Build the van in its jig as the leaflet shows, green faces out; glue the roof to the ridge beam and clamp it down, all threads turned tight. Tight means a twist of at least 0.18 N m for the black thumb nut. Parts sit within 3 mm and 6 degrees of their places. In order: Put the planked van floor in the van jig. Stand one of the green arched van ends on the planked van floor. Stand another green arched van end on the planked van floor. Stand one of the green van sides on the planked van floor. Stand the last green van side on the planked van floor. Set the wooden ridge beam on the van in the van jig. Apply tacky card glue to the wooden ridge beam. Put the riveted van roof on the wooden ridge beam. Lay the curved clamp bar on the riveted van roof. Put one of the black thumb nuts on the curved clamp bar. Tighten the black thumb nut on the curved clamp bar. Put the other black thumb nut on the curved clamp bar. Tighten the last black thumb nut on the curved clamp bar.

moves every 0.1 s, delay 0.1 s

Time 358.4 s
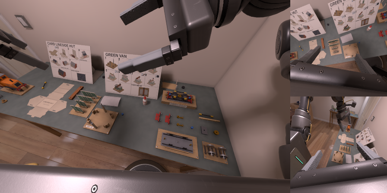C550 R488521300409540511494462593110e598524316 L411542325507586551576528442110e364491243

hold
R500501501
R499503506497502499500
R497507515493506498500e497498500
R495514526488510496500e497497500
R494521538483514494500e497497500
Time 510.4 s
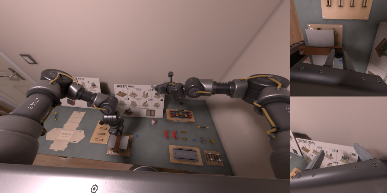C550 R523624381467550580592500539094e610569315 L453678315500600500541500591025e405574327

L501499498500563500500e499500500
L501499498500564500500
L500499497500563500500
L500499497500564500500e497502499
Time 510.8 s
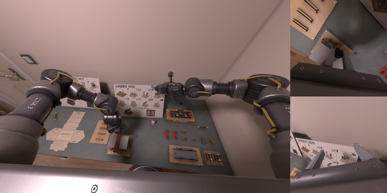C550 R523624381467550580592500539094e610570315 L454678315500600500597500525025e405574326

L500499497500563500500
L499499497500563500500
L499499497500564500500e500499500
L499499497500564500500e497503498
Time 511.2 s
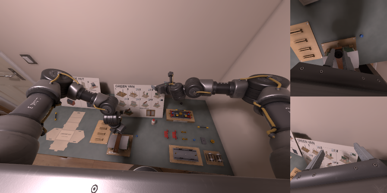C550 R523624381467550580592500539094e610569315 L454678315501600501573500431025e405573327

L498499497500563500500
L498499498500564500500
L498499498500563501500e499500500
L498499498500563501500
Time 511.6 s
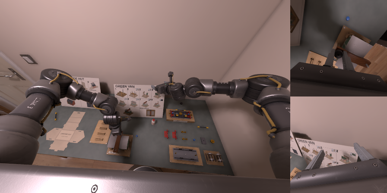C550 R523624381467550580592500539094e610570315 L454678315501600500503500400025e404573327

L498499499500564501500
L498499499500551500500
L498499499500526500500
hold
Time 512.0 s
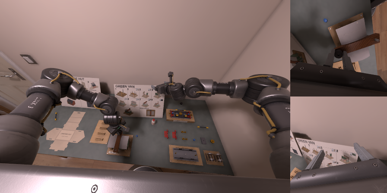C550 R523624381467550580592500539094e610570315 L454678314501600499433500426025e405573327

L498499500500501500500
hold
hold
L498500500500475501510
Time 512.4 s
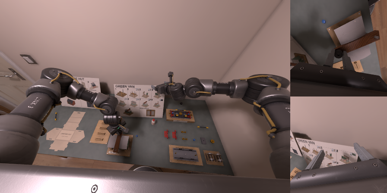C550 R523624381467550580592500539094e610570315 L454678314501600499431500428025e405572327

L498500500500450501507
L498501500500437500500
L499501500500436500500
L500500499500436500500e496507497
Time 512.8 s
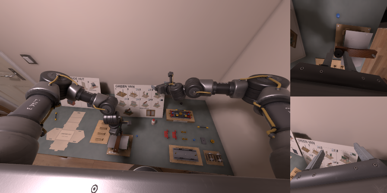C550 R523624381467550580592500539094e610570315 L453679314501600500490500400032e403575326

L501500500500436500500
L501500500500436500500
L500500500500437501500
L499500500500437501500e497507497
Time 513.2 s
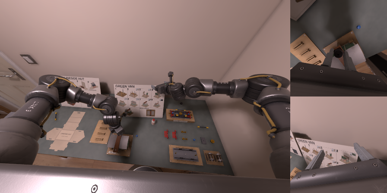C550 R523623381467550580592500539094e610569315 L454678314501600500572499430032e401578324

L500500500500436500500
L500500500500436500500
L500500500500437500500e497506497
L500500500500437500500
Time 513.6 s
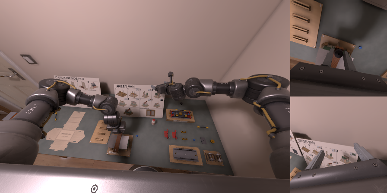C550 R523624381467550580592500539094e610570315 L454679314500600500599500513032e400582323

L500500500500436500500
L500500499500436500500
L500500499499437500500e498506497
L500499500499437500500
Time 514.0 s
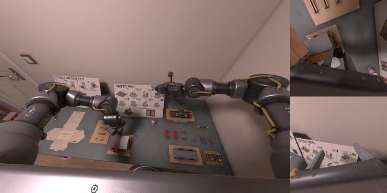C550 R523624381467550580592500539094e610570315 L453679314500600500552500585032e398585321

L500500500500436500500e501499501
L500500500500437500500e502496502
L501500500500437500500
L501500500499437500500
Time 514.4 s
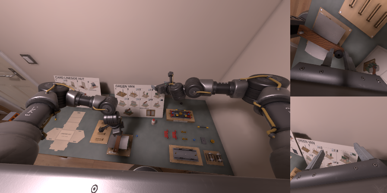C550 R523623381467550580592500539094e610570315 L453679315500600500466500594032e398585321

L500500499499445500468e499504498
L499499499500486500500
L500499500501531500500
L500500500500558500500
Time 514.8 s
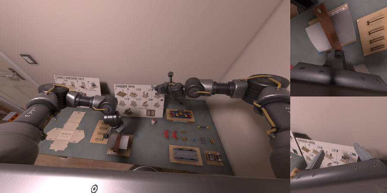C550 R523624381467550580592500539094e610570315 L454679314500600500428500570025e398586320

L500499500500564500500
L501499499501564500500e504491505
L501499499501564500500
L501499499500564500500
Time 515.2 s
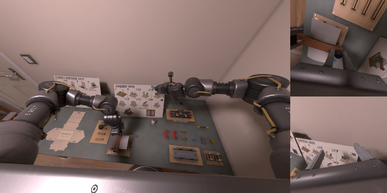C550 R523624381467550580592500539094e610570315 L453679315500600500508500600025e399584321

L501499498500563500500
L501499498500563500500e504491505
L501499498500564500500
L500499498500565500500
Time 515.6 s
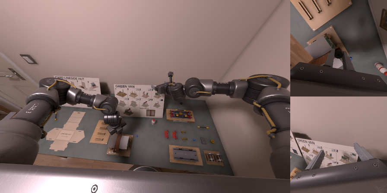C550 R523624381467550580592500539094e610570315 L454679315500600500583500556025e400581323

L500499497500564499500e503492503
L500499497500564499500
L500499497500563500500
L499499497500563500500e504491504
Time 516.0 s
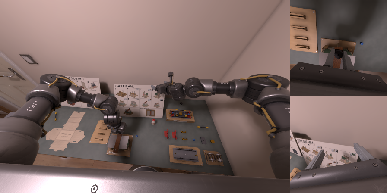C550 R523624381467550580592500539094e610570315 L454679315500600500595500470025e402578325

L499499497500564500500
L499499498500564500500
L498499498500564500500
L498499498500563500500e500498500
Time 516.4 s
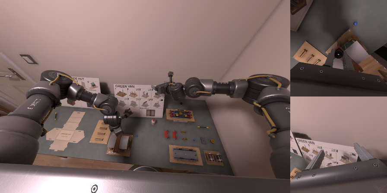C550 R523623381467550580592500539094e610569315 L454679315501600500536500407025e404575326

L498499498500563500500
L498499499500563500500
L498499499500560501500e499501500
L498499499500539501500
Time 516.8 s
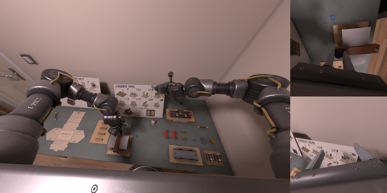C550 R523624381467550580592500539094e610570315 L454679314501600500450500413025e405573327

L498499499500516500500
hold
hold
L498499500500475500510
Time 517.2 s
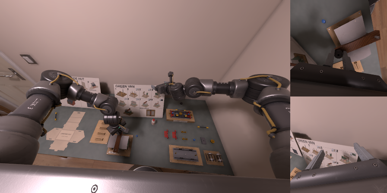C550 R523624381467550580592500539094e610570315 L454679314501600500431500428025e404574326

L498499500500450500507
L498499499500437501500
L499499499500435500500
L500500500500436500500
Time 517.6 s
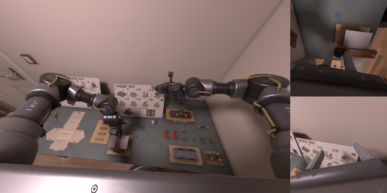C550 R523623381467550580592500539094e610570315 L454679314500600500490500401032e402577325

L501500500500436500500
L501500500500436500500e498507497
L500500500500437500500
L500500500500436500500
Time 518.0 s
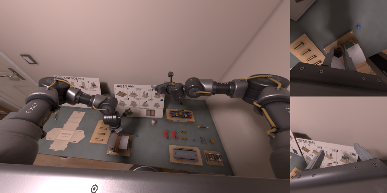C550 R523624381467550580592500539094e610570315 L454678314501600500579500438032e400581323

L500500500499436500500
L500500500499437500500
L500500500500437500500e500504498
L500500500500436501500
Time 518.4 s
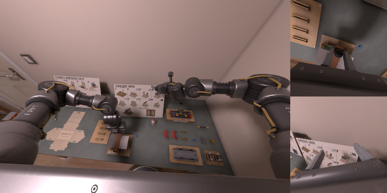C550 R523623381467550580592500539094e610570315 L454679314501600500599499512032e398584322

L500499500500436500500
L500500500500436500500
L500500499500437500500e502498502
L500500500499436500500
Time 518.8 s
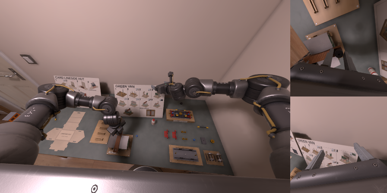C550 R523624381467550580592500539094e610570315 L453679314500600500552499585032e397586320

L500499500499436500500e500499500
L500500499499437500500
L500500500500436500500e502496502
L499501500500436500500
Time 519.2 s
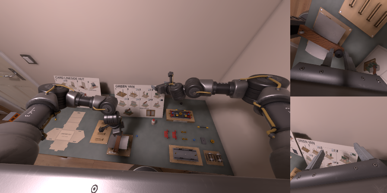C550 R523624381467550580592500539094e610570315 L453679314500600500466500594032e398586320

L500499500500445500468
L500500499499486500500e501500500
L500500500500532500500
L500500500500558500500
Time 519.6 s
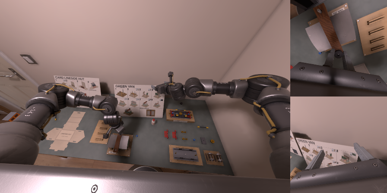C550 R523624381467550580592500539094e610570315 L453679314500600500428500570025e398586321

L501500500500563500500e504492505
L501500499500563500500
L501500499501563500500
L501500499500564500500
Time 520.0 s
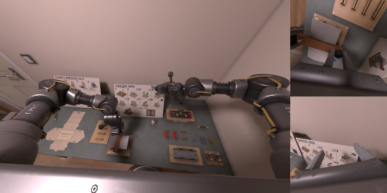C550 R523624381467550580592500539094e610570315 L453678315500600500508500600025e399583322

L501500498500564500500e506491505
L501500498500564500500
L501500498500564500500
L500500498500563500500
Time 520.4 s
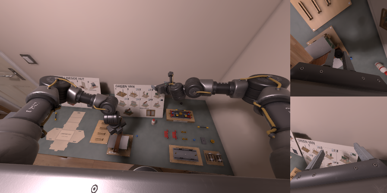C550 R523624381467550580592500539094e610570315 L453679315500600500583500556025e401579324

L500500497500564499500e504490504
L500500497500564500500
L499500497500564500500
L499499497500564500500
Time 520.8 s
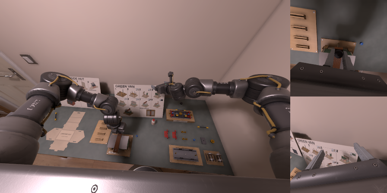C550 R523624381467550580592500539094e610570315 L454679315500600501595500470025e403576326

L499499497500563500500
L499499497500563500500
L498499498500564500500e499500499
L498499498500564500500
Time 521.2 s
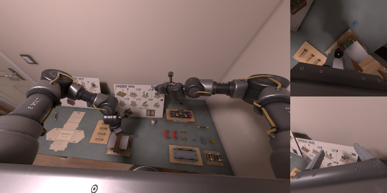C550 R523624381467550580592500539094e610570315 L454679315501600500536500407025e405574327

L498499498500563500500
L498499499500563501500e499501500
L498499499500560501500
L498499499500539500500
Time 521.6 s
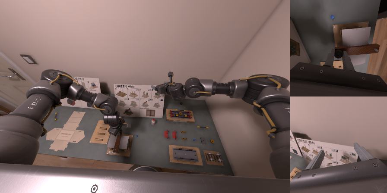C550 R523624381467550580592500539094e610570315 L454679314501600500450500413025e404574327

L498499499500516500500
hold
hold
L498499500500475500510
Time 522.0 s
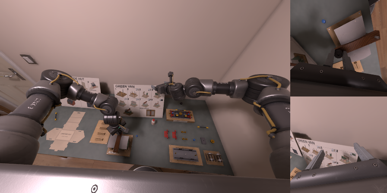C550 R523624381467550580592500539094e610570315 L454679314501600499431500428025e404574326

L498499500500450500507
L498499500500437501500
L499499499500436500500e496508496
L500500500500435500500
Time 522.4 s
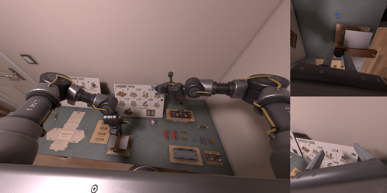C550 R523624381467550580592500539094e610570315 L454679314500600500489500401032e403576326

L500501500500436500500
L501500500500437500500e497507497
L500500500500436500500
L500500500500436500500
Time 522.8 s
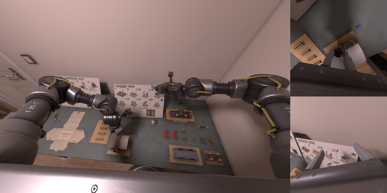C550 R523624381467550580592500539094e610570315 L453678314501600500571500430032e401579324

L500500500500436500500
L500500500500437500500e498506497
L500500500499436500500
L500500500499436500500
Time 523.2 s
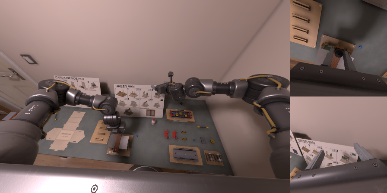C550 R523624381467550580592500539094e610570315 L453679314501600500599499512032e399583322

L500500500500437500500
L500500499500436500500e499506497
L500500499500437500500
L501500500499437500500e502498502
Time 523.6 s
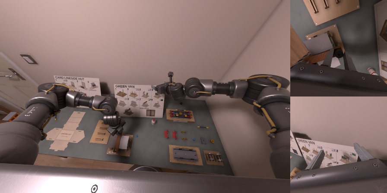C550 R523624381467550580592500539094e610570315 L453679314500600500552499586032e398586321

L500500500499437500500e503495503
L500499500500437500500
L500500499500437500500
L500500499499437500500e502499501
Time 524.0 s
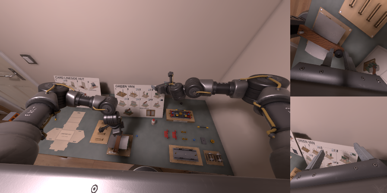C550 R523624381467550580592500539094e610570315 L453679314500600500466500594032e398585321

L500500500499444500468
L500499501500485500500e503493504
L500500500500531500500
L501499500500558500500
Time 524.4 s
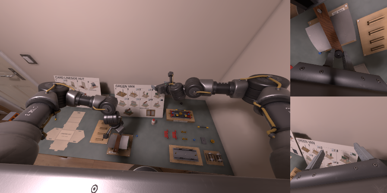C550 R523623381467550580592500539094e610570315 L453678314500600500428500569025e398585321

L501499500500564500500e504492504
L501499499500564500500
L501499499501564500500
L501499499501564500500e504491505
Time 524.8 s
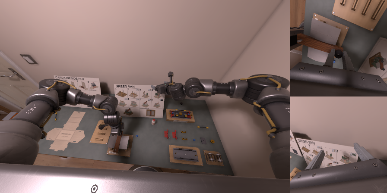C550 R523624381467550580592500539094e610570315 L453679315500600500508500600025e400582323

L501499498500563500500
L501499498500564500500
L501499498500564500500e505492504
L501499497500564500500
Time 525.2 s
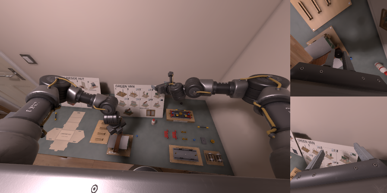C550 R523624381467550580592500539094e610570315 L453679315500600500583500556025e401579324

L500499497500564500500
L500499497500564500500e506491504
L499499497500564500500
L499499497500564500500
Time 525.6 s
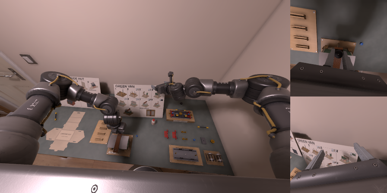C550 R523624381467550580592500539094e610570315 L454679315500600501595500470024e403576326

L499499497499564500500e500499500
L498499497499564500500
L498499498500563500500
L498499498500563501500e501498501
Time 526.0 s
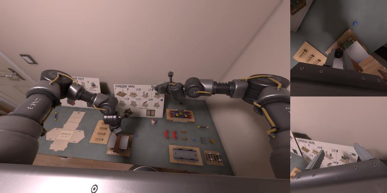C550 R523624381467550580592500539094e610570315 L454679315501600500536500407024e404574326

L498499498500564501500e500503499
L498499499500563501500
L498499499500560500500
L498499499500539500500
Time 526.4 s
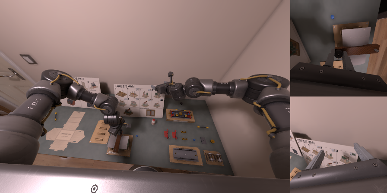C550 R523624381467550580592500539094e610570315 L454679314501600500450500413024e405574327

L498499500500516500500
hold
hold
hold
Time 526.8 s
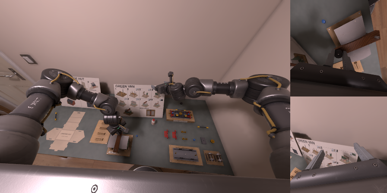C550 R523623381467550580592500539094e610570315 L454679314501600499430500428024e405573327

L498499500500474501510
L498499500500449501508e496504498
L498499500500437500500
L499499499500436500500
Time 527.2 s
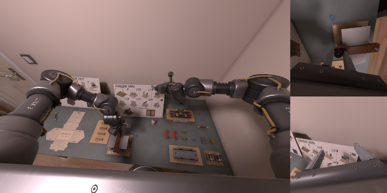C550 R523623381467550580592500539094e610570315 L454679315501600500479500402032e403575326

L500500499500436500500
L500500500500437501500e497508497
L500500500500437501500
L500500500500437500500
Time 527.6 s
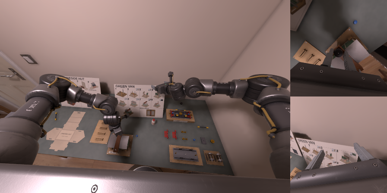C550 R523624381467550580592500539094e610570315 L454679314500600500554500416032e402578325

L500500500500436500500e496506497
L500500500500437500500
L500500500500437500500
L500500500500436500500
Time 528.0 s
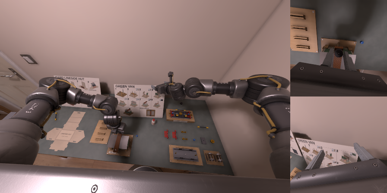C550 R523624381467550580592500539094e610570315 L454679315500600500599500490032e400581323

L500500500500436500500e497506497
L500500500500436500500
L500500499500436500500
L500500499499437500500
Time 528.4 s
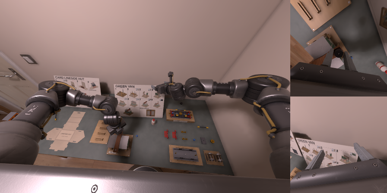C550 R523624381467550580592500539094e610570315 L453679314500600500561500579032e398585321

L500499500499437500500e498505497
L500500500500436500500e501498501
L500500500500437500500e502495503
L501500500500436500500
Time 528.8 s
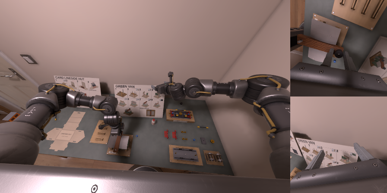C550 R523624381467550580592500539094e610570315 L453679314500600500488500599032e398586321

L500500499499436500500
L500500499499444500468e498505497
L499500500500486500500
L500499500501532500500
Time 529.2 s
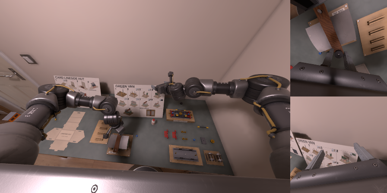C550 R523623381467550580592500539094e610570315 L454679314500600500421500561032e398587320

L500500500500558500500
L501500500500564500500e504491505
L501500499500564500500
L501499499500563500500
